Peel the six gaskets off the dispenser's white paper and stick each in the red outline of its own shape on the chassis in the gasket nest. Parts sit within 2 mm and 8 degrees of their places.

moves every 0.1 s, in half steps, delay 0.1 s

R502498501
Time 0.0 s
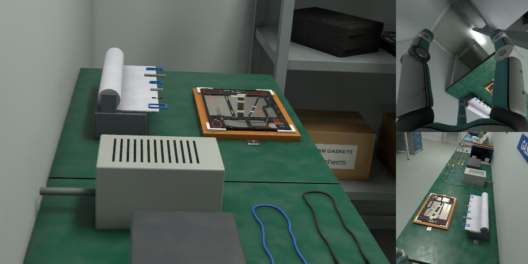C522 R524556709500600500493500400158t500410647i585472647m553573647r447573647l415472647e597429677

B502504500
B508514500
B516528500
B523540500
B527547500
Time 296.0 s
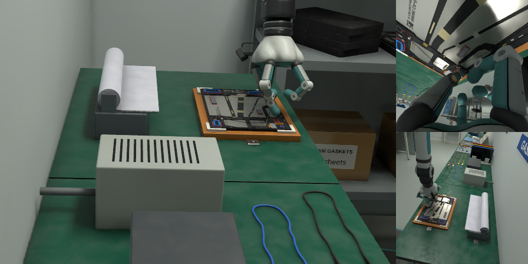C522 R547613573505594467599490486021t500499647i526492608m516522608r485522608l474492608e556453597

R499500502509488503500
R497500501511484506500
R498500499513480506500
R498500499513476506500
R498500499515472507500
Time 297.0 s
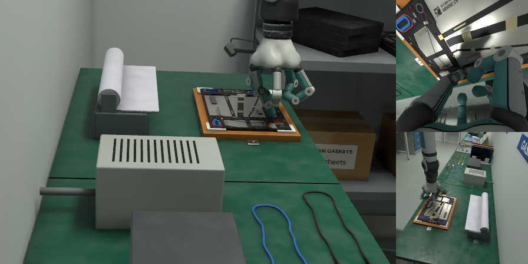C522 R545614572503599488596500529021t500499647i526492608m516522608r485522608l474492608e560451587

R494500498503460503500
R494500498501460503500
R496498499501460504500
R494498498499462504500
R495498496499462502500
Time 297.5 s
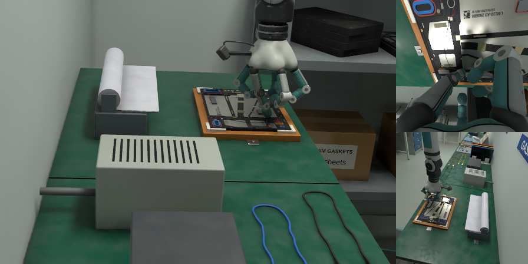C522 R542614571503600492578502562021t500499647i526492608m516522608r485522608l474492608e561452586

R495498496499462502500
R497498495501464503500
R497498495501466503500
R497498495499466502500
R497498495499468502500
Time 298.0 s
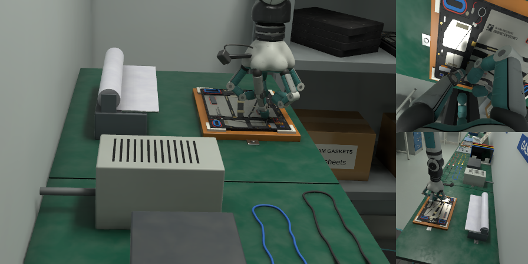C522 R541614570504600494553503585021t500499647i526492608m516522608r485522608l474492608e561452584

R497498495499470502500
R499498496499472502500
R499498496499474502500
R499498496499476502500
R499498496499478502500
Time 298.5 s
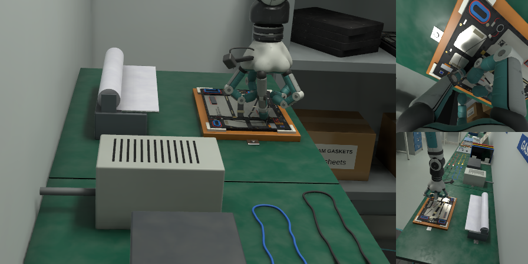C522 R540614568504600494527504596021t500499647i526492608m516522608r485522608l474492608e561453583

R501498496499480502500
R501498498499484502500
R500498500500490500500
hold
R502498501
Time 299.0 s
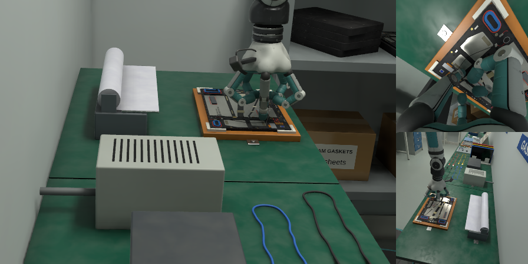C522 R539614567504600495511504599021t500499647i526492608m516522608r485522608l474492608e562453582

hold
hold
hold
hold
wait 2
R503498503500502500500
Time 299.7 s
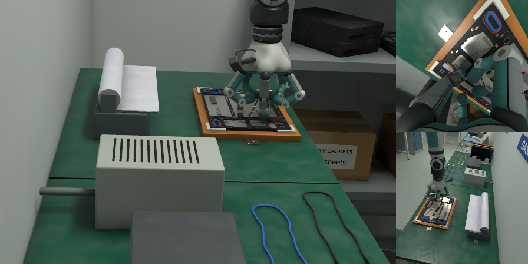C522 R539614567504600495511504599021t500499647i526492608m516522608r485522608l474492608e562453582

R503498505500504500500
R504498508499504502500
R504498508499506502500
R506498508498508499500
R505498510499508497500
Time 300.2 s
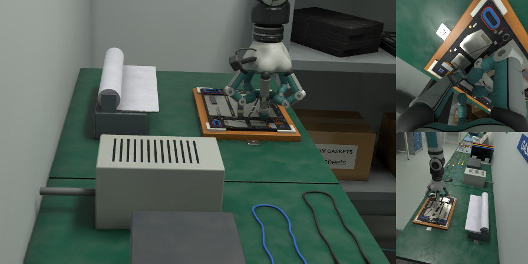C522 R540614568504600495514505599021t500499647i526492608m516522608r485522608l474492608e561453583

R505498510500508500500
R506498508500508500500
R506498506500508500500
R506498506500506500500
hold
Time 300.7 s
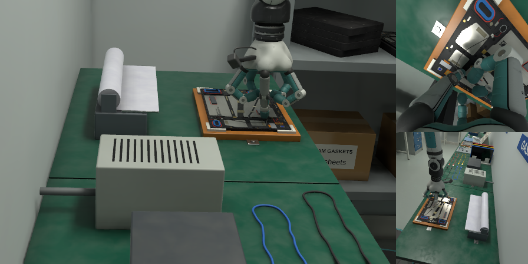C522 R541614569504600494522505598021t500499647i526492608m516522608r485522608l474492608e561452584

hold
hold
hold
hold
hold
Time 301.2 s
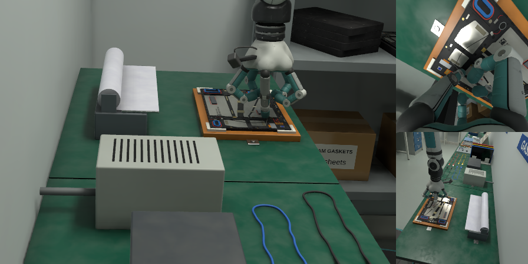C522 R541614570504600494523505597021t500499647i526492608m516522608r485522608l474492608e561452584

hold
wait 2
R504498501500504500500
R504498501500508500500
R503498503501510498500
R503498503501510498500
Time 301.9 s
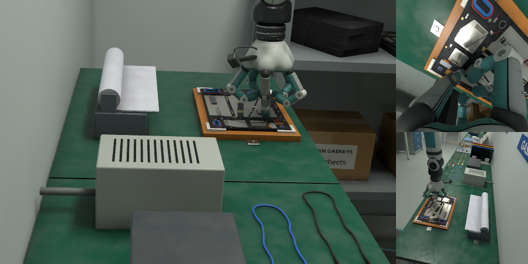C522 R541614570504600494526505597021t500499647i526492608m516522608r485522608l474492608e561452584

R505498504503512499500
R506498502503512499500
R506498502501514498500t500501499
R505498504500516500500
R505498504503516499500
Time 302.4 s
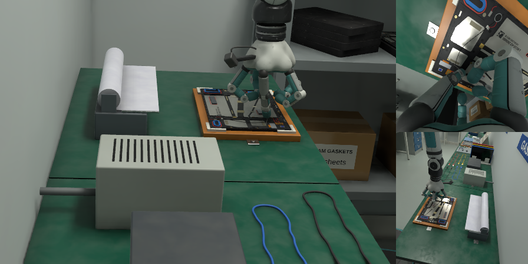C522 R542614570505600495536503593020t500500647i526492608m516522608r485522608l474492608e561452584

R505498504503516499500
R505500504501518498500
R505500504501518498500
R505498504503520499500
R508498503503520499500
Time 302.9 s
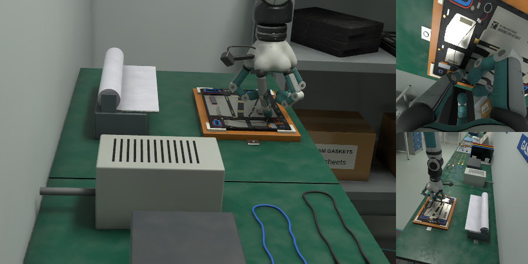C522 R543614571506600496551501586020t500500646i526492608m516522608r485522608l474492608e561452584

R508498503501520498500
R507498504501520498500t500501500
R505498504503520499500
R505500504503520499500
R506500502503520499500t500503498
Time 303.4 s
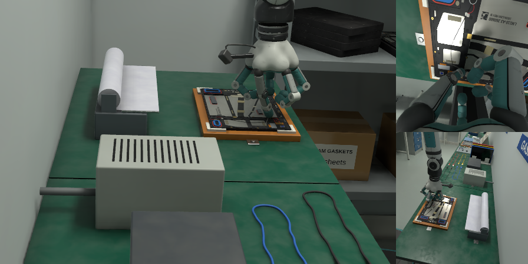C522 R543614571506600496566498575022t500498648i526492608m516522608r485522608l474492608e561452584

R507498504501520498500
R507498504501520498500
R507498504503518499500t500505497
R507500504503516499500t500506497
R507500504501514498500t500507496
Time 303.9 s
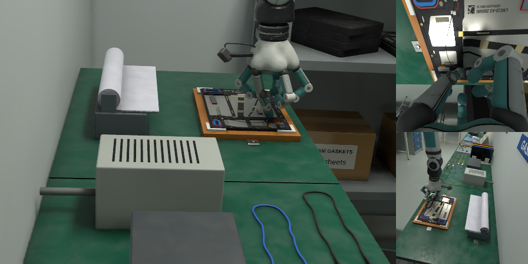C522 R544614571507600497579496561023t500496648i526492608m516522608r485522608l474492608e562452584

R505500504501508498500t500508496
Rt500509495
Rt500503498
Rt500498501
R502498501t500496502
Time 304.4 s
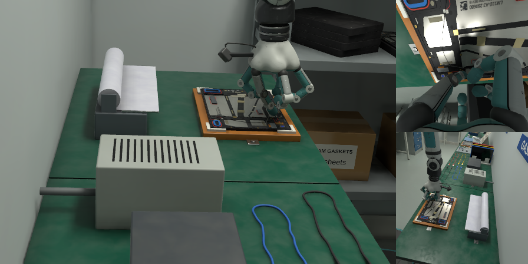C522 R545614571508600497583495556023t500504644i526492608m516522608r485522608l474492608e561452584

Rt500497502
hold
hold
hold
hold
